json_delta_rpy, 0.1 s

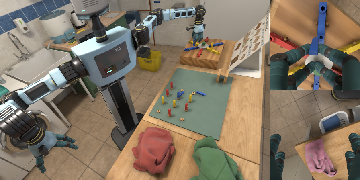R 360 -440 258, 0 0 -100, 0 100 0, 112, tips 19 -66 131, 19 66 131, -19 66 131, -19 -66 131. L 125 714 160, 0 0 -100, -82 57 0, 5, tips 19 10 129, 19 -11 130, -19 -4 130, -19 5 130. Base. Camera 802 -257 776, -66 32 -68, 58 79 -19

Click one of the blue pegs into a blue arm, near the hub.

{"left": {"position": {"x": -2.5, "y": 1.6, "z": -0.3}, "rotation": {"roll": -0.2, "pitch": -0.8, "yaw": -0.2}, "grip": 0.00}}
